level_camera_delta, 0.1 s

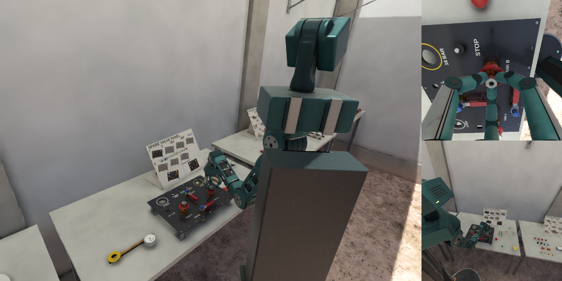R 36 771 1053, 0 100 0, 21 0 -98, 18, tips 0 -17 153, 14 8 153, -16 9 153. Base. Camera 899, 2 42 91, 100 -4 0

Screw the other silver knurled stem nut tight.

R500501500500540500484t500502499i498499499m503498498 B500500500
